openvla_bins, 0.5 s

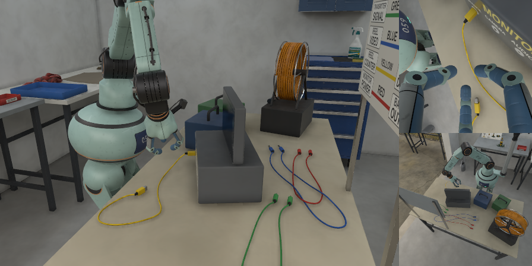R -105 37 972, 3 59 81, 28 77 -57, 32, tips 0 -23 146, 21 12 147, -21 12 147. Base. Camera 493, 0 -94 -34

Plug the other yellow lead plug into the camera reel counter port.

84 186 68 141 120 159 58 128 128 128 128 128 128 128 128 128 128 128 128
